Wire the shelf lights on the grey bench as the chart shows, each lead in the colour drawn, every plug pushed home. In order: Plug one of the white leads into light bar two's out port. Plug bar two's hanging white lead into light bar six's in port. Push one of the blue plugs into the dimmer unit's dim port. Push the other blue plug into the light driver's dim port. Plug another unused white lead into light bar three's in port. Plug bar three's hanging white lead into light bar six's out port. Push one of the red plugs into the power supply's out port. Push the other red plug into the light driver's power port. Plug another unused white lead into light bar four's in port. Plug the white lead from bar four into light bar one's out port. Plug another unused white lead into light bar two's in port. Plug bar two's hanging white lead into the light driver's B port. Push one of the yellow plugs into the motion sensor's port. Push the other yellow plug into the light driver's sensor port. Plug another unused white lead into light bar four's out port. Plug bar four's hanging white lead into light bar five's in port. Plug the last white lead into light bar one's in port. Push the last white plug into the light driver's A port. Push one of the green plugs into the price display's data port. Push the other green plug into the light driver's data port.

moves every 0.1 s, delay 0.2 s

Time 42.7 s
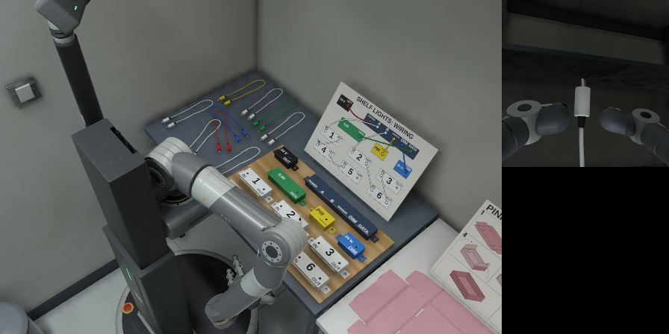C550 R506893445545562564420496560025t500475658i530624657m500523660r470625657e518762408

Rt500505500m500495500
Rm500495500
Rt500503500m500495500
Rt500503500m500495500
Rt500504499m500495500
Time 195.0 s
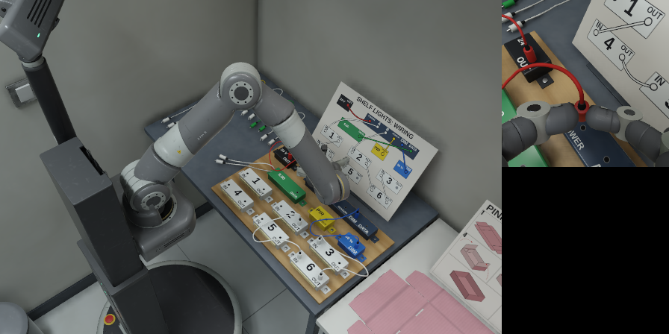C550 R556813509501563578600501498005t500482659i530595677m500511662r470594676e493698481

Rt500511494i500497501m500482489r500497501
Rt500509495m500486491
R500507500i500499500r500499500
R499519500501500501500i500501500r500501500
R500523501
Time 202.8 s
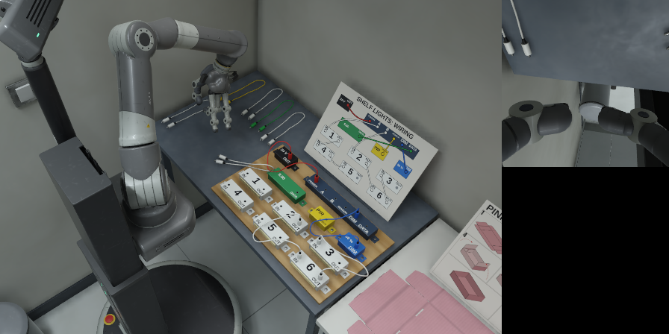C550 R449797574456588482554510416022t500476658i530625657m500521660r470625657e418695524

R461510528485505504500
R464520527487505503500
R471534521491504502500
R480544514496502502500
R487546510
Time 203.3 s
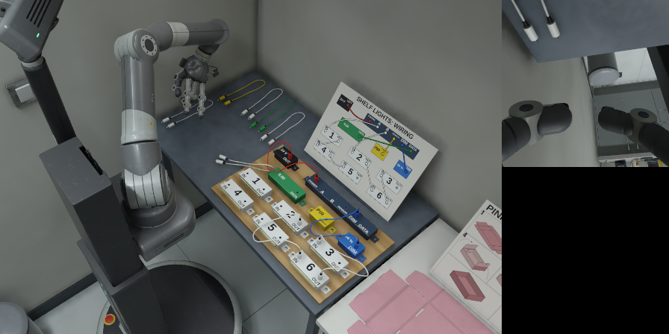C550 R428803589449577463544487411022t500476658i530625657m500521660r470625657e416714538

R492544507e493530513
R495536504
R498525502
R500512501
R500505501
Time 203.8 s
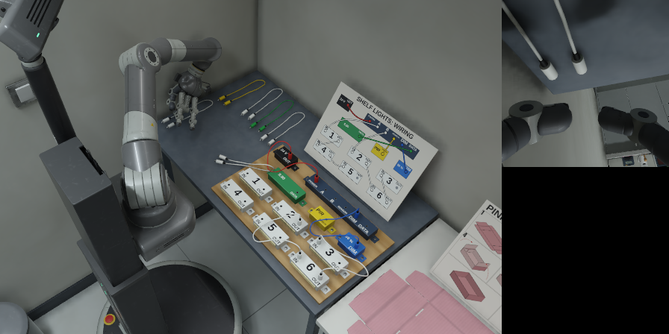C550 R422826593447575461544485411021t500477658i530625657m500521660r470625657e414729544

hold
hold
R505506504500501499500
R509513507499502499500
R508519506
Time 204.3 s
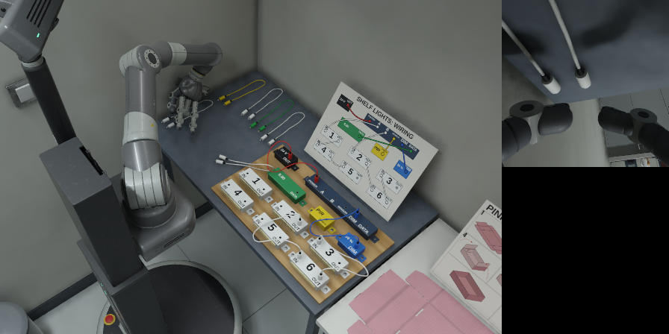C550 R422828593447576463543486411021t500477658i530625657m500521660r470625657e414730545

R504521503
R499516498
R495509496t500499499
R493504494
R492501493t500499500
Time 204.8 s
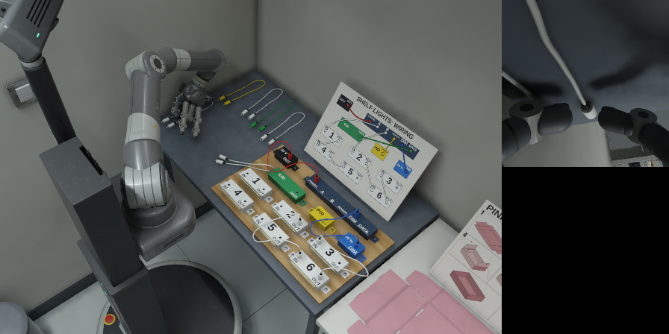C550 R424838595446576463541485410022t500476658i530625657m500521660r470625657e416736547

R492501494
R494502495
R496502497
hold
hold
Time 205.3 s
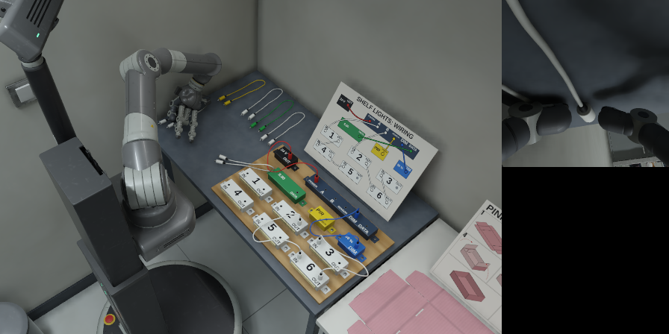C550 R420839592446576463541485410022t500476658i530625657m500521660r470625657e412734546

R500501500t500504500m500496500
Rt500505500m500495500
Rm500495500
Rt500504500m500495500
Rt500503500m500495500
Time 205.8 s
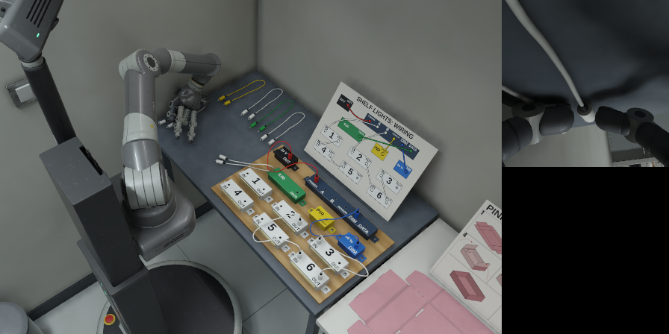C550 R420839592446576463541485410015t500479657i530625657m500517660r470625657e412734546

Rt500503500m500495500
Rt500504500m500495500
Rt500504500m500498500
Rt500503499i500498502m500494497r500499501
Rt500503498i500496503m500492496r500497502
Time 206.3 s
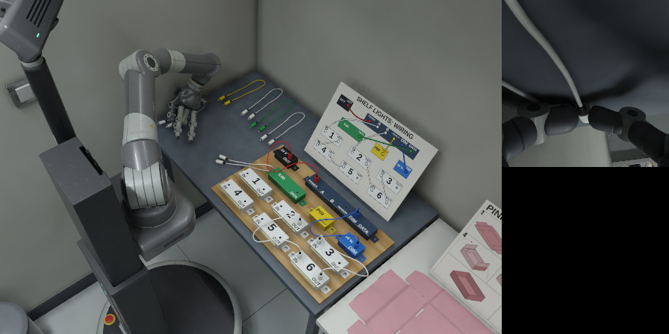C550 R420839592447576463541485410007t500483658i530625657m500513661r470625657e412735546

Rt500504497i500495504m500491495r500496503
Ri500495504m500491495r500496503
Rt500505497i500493505m500490494r500493506
Rt500506497i500493505m500489494
Ri500494504r500493505
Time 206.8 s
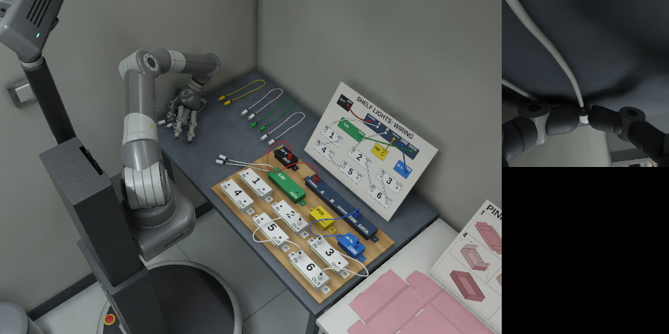C550 R420839592447576463541485410007t500482658i530618662m500512661r470619662e412735546

Ri500496503m500488493r500498501
Rt500507496i500496503m500487493r500499501
Rt500508496i500495503m500486492r500497502
R500497500
R500491500t500509495i500495504m500485491r500499500
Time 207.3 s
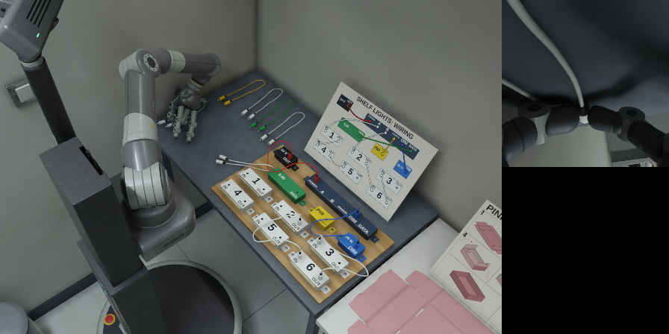C550 R420839592447576463541485410006t500482658i530613666m500512661r470614666e412735546

R500484500i500496503m500484491r500498501
R500479500t500510495i500497502m500483490r500496502
R500479500t500510494i500497502
R500483500500500500500t500511494i500497502m500482489r500496502
R500490500
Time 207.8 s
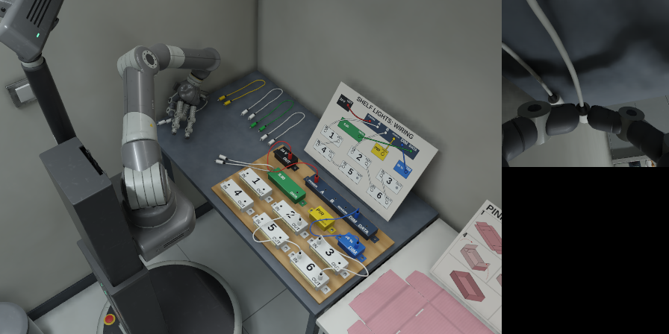C550 R420830592447576463541485410006t500482658i530607670m500512661r470607670e412729544

Rt500512493i500497501m500481487r500497502
hold
Ri500498501m500479486r500497502
R501498499t500513492i500498501r500497502
R503490496
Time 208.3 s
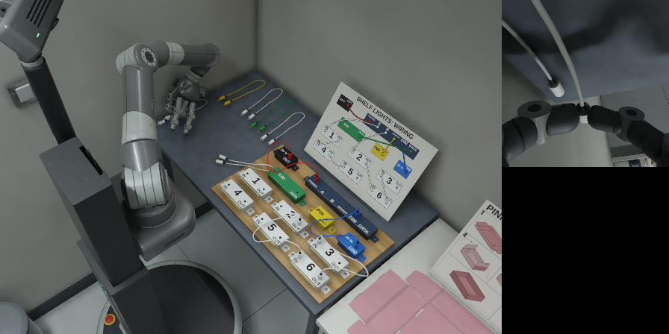C550 R420828592447576463541485410006t500483658i530603672m500512661r470604672e412727544

R505479493t500514492i500497502m500477485r500497501
R507468489501499500500e499476489
R510462485502498501500t500515491i500497502m500476483r500497501e501470486
R512466482505494504500e507469485
R515475480508490507500t500516490i500497501m500475482r500498502e512473486
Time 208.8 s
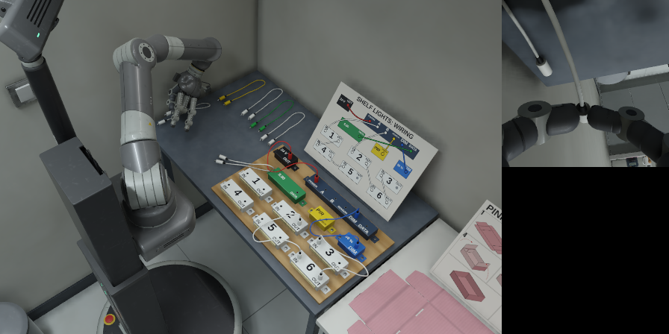C550 R423815587447576464542487410006t500483658i530600674m500512661r470599674e412716539

R514486481510488508500
R512494484510487508500i500497501m500474481r500497502
R511498484510487507500
R512498484511488507500
R512497484511488507500
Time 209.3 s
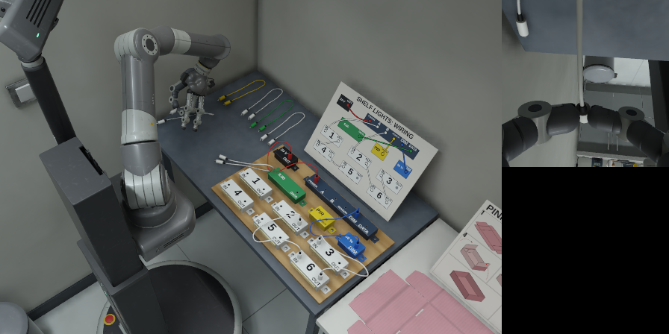C550 R430808577444576467561511422006t500483658i530596675m500512661r470596676e419704532

R511498485511488507500
R511498485511488507500
R511498484511488507500
R512498484512488507500
R512498484512488506500
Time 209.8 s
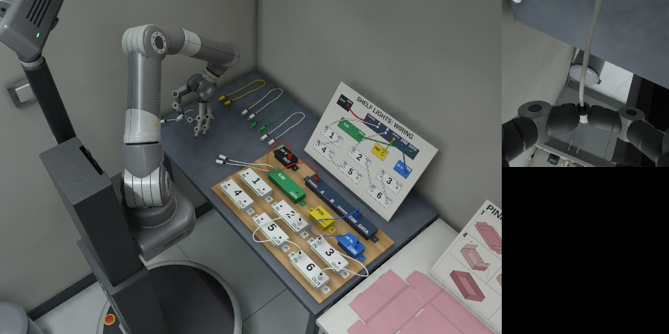C550 R436806568441575470574536443006t500483658i530596675m500512661r470596676e427697526

R511498485512489506500
R511498485511489506500
R512498484511488506500
R512498484512488506500
R511498484512488506500
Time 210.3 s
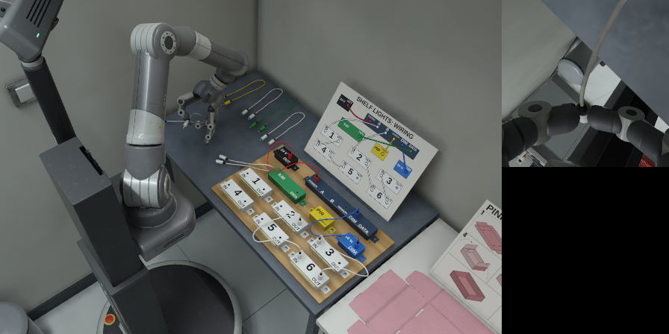C550 R443806560438574474578555471006t500483658i530596675m500512661r470596676e435692520

R511498485512489506500
R512498485512489506500
R512498484512488505500
R511498484513488505500
R511498484513489506500e510495491
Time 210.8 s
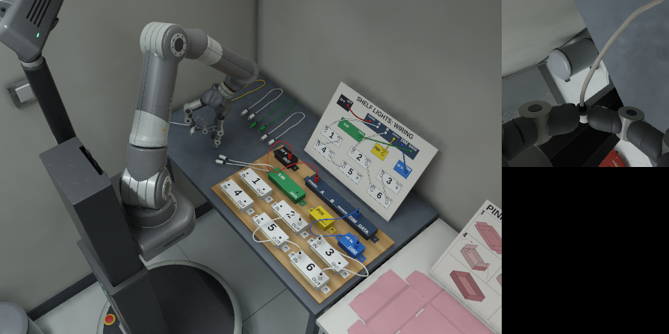C550 R449805551435573478574567504006t500483658i530596675m500512661r470596676e442688514

R512498485512489505500
R512498485512489505500
R511498484513488505500
R511498484513489505500
R511498484513489505500
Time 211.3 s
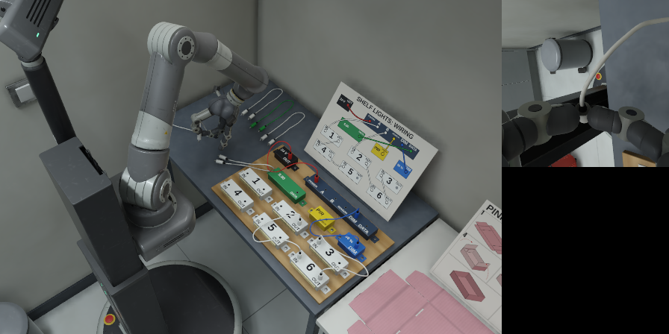C550 R455804542433572482562569537006t500483658i530596675m500512661r470596676e449685508

R512498485513489504500
R511498485513489504500
R511498484513489505500
R511498484513489505500
R512498484513489504500
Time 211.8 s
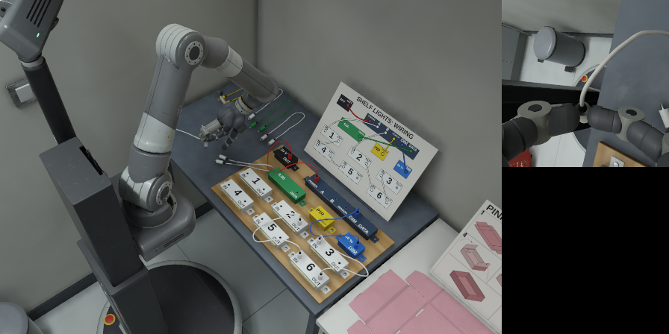C550 R461802533430570485545560566006t500483658i530596676m500512661r470596676e455683502

R511498485513489504500
R511499484513489504500
R512499484514489504500
R512498484514490504500
R511498485514490503500
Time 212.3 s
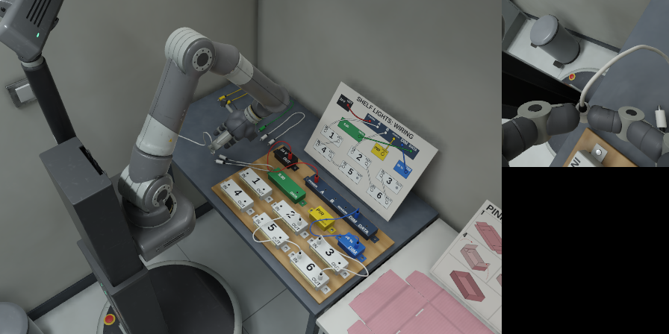C550 R467802525427568489525541588006t500483658i530596676m500512661r470596676e462682496

R511499485514489503500
R512501483514489503500
R513505482513490503500
R515516480510492503500e517509499
R515526480507495502500e521515504
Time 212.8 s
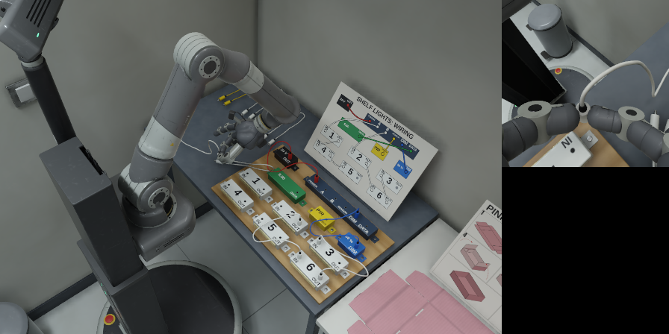C550 R474802515425566492504516599006t500483658i530596676m500512661r470596676e468682489

R512527484e519514505
R508520489501499500500e514511504
R504511494e506505502
hold
hold
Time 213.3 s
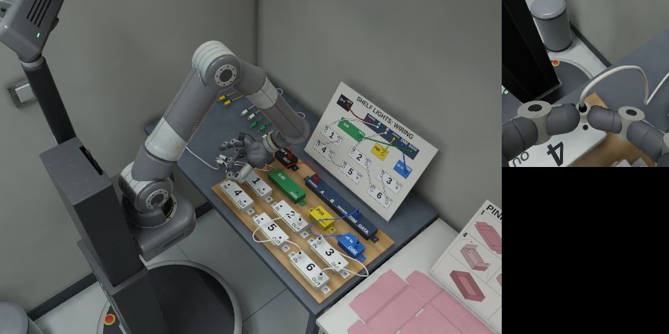C550 R479813508424565493499509600006t500483658i530596676m500512661r470596676e477689491

hold
R500512501
R499523501
R499520501
R500511500
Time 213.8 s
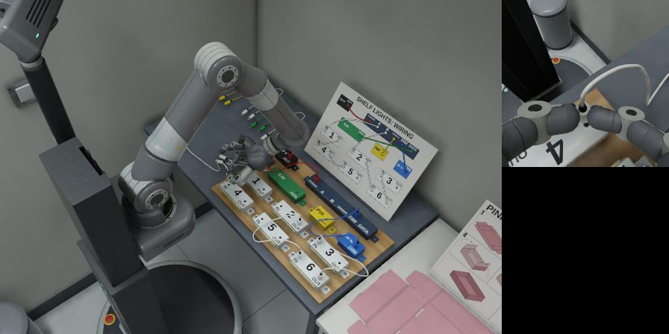C550 R479819508424565493498509600006t500483658i530596676m500512661r470596676e479692493

R500506499
R500505500
R500504500
R500503500
hold
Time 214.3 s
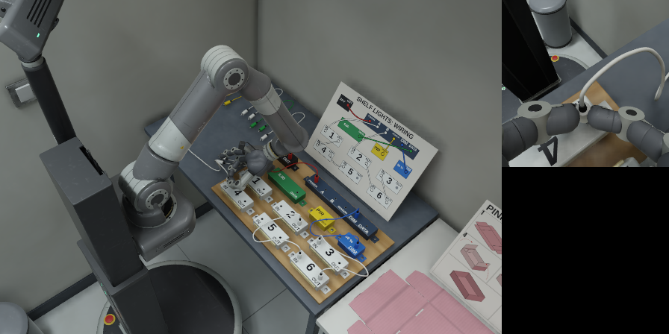C550 R479823508424565493499509600006t500483658i530596676m500512661r470596676e482695495

hold
hold
R500502500
R500504500
R499505499
R499505499
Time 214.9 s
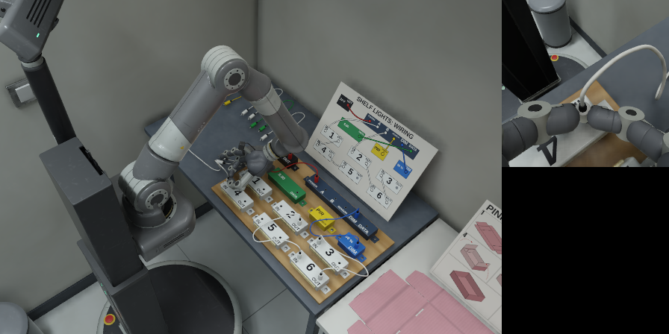C550 R479823508424565493499509600006t500483658i530596676m500512661r470596676e482695495

R500505499
R500506499
R500506499
R499506499
R499506499
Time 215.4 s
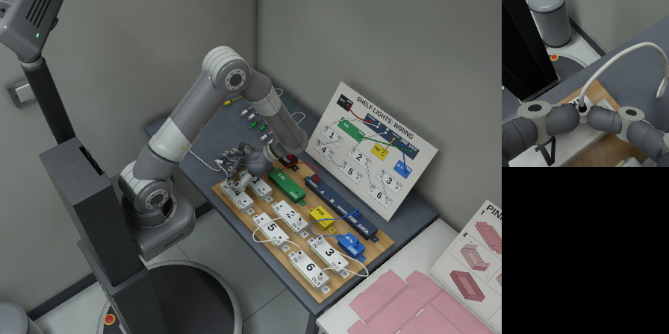C550 R479825508424565493499509600006t500483659i530596676m500512661r470596676e483696496

R499506499
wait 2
R499503499
R500502499t500513492i500499501m500480488r500499500
R500501499t500504498i500499500m500493497
Rt500499500i500500499m500501500r500501500
Rt500498500i500501500m500502500r500501500
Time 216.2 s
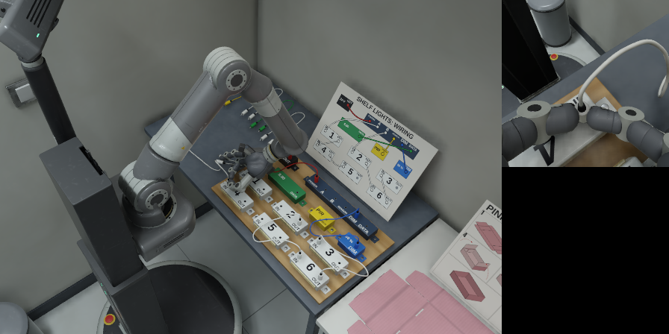C550 R479825508424565493499509600006t500482659i530595676m500511660r470595676e483696496

Rt500496500i500501500m500504500
R499501500500500501500t500495500m500505500
Rt500495500i500514493m500507500r500514492
Rt500499500i500517491r500520487
Ri500516490m500503500r500520487
Ri500513491r500515489
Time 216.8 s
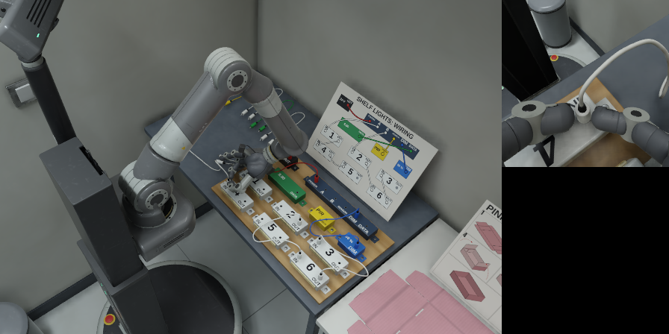C550 R479826508424564493498509600017t500477659i530604672m500518660r470603673e483697496

Ri500512491r500510493
Ri500509492r500507495
Rt500500499
Ri500504496r500501499
Ri500503497r500501499
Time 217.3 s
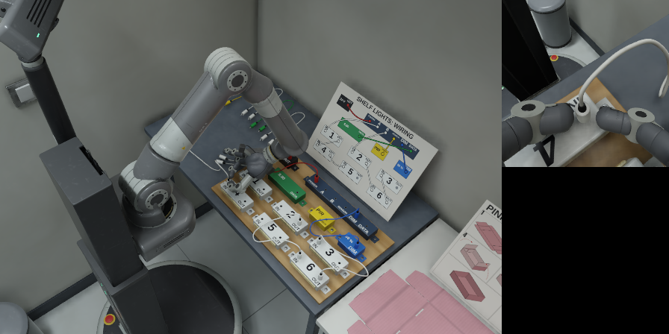C550 R479826508424564493499509600018t500478659i530621660m500519660r470624658e483697496

R501498500t500498500i500503497m500502500
R504490500i500503497r500503497
R509480501i500503497
R520472502i500506494
R529470503500499499500e496492493
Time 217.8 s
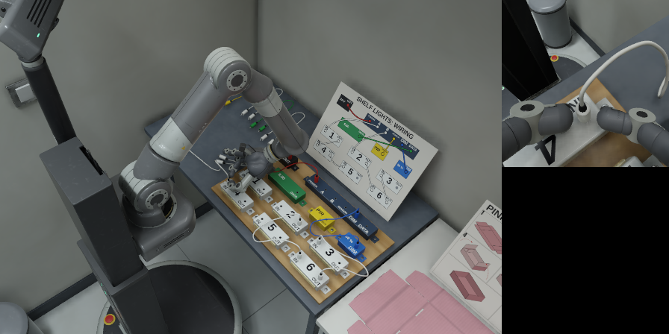C550 R480823508424564493499509600021t500477658i530618663m500521660r470623659e482694494

R534473504501496494500e492491495
R534478504502494489500e488488496
R531484504502492486500
R528489503502491485500
R527491503501490485500
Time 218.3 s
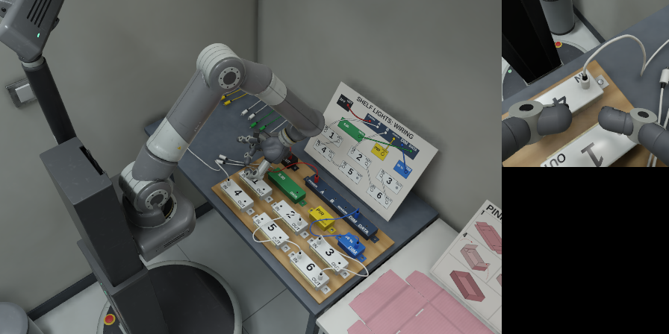C550 R497808510433574490493507600022t500476658i530619662m500521660r470622659e477688491

R526491503500490484500
R526491504500490484500
R526491504500489485500
R526492503499489485500
R526492503499489484500
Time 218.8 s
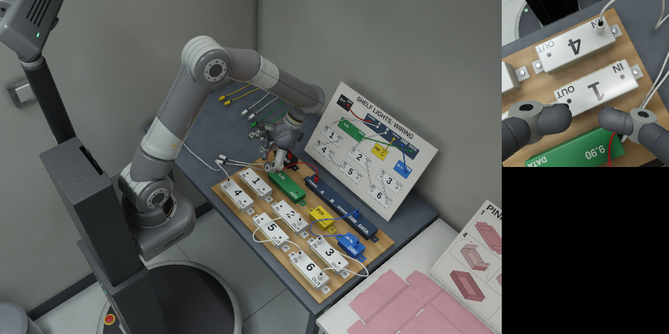C550 R513804511460590481477510597022t500476658i530619662m500521660r470622659e468683490

R525492503498489484500
R525491504497489485500
R526492504496488486500
R526492503496488485500
R526492503496489485500
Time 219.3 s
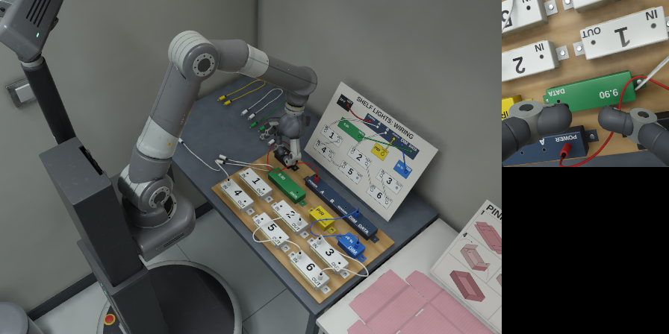C550 R528799512491596472461523589022t500476658i530619662m500521660r470622659e462680491

R525492503495489486500
R526494503494489486500
R526494503493489485500
R525493502492489485500
R525493503492490486500
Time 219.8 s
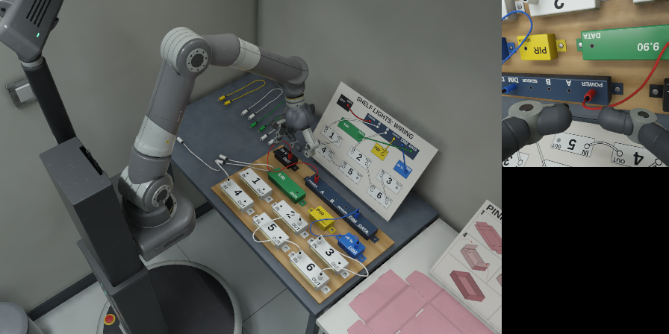C550 R544795514523590464452543577022t500476658i530619662m500521660r470622659e457679494

R526494503492490486500
R526494503491490486500
R526494502490491487500
R526494502490491487500
R526495503489491486500e493515526
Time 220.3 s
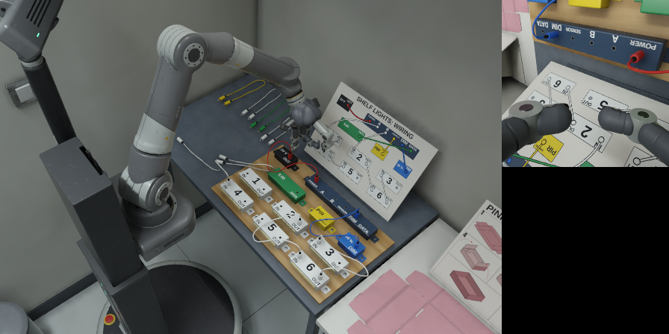C550 R559791515552574458453566559022t500476658i530619662m500521660r470622659e455683502

R526494503489492486500e493518528
R525493506488491487500
R524494509488490488500
R517493519490487492500
R508493530492485496500
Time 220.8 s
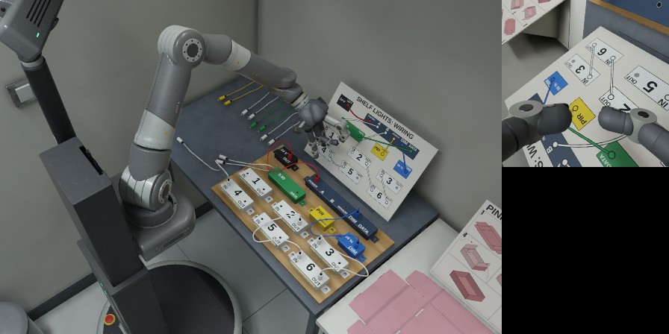C550 R574786518574550456463586536022t500476658i530619662m500521660r470622659e453692515

R498493537495484500500
R490494542498483504500
R486494543499482506500
R485494543500482506500
R484495544500482504500
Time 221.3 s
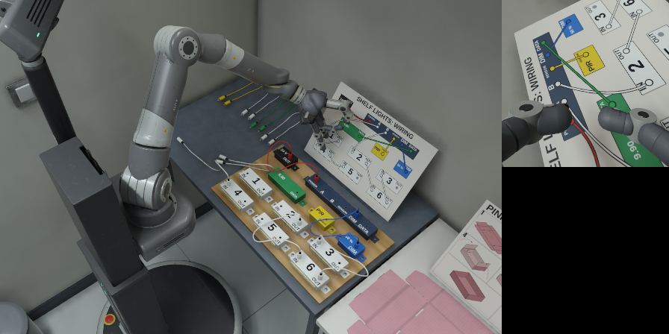C550 R575782538585546475456589515022t500476658i530619662m500521660r470622659e448690515

R485495543500482503500
R485495544500481502500
R486495543500481500500
R485495543501481499500
R485495544501481498500
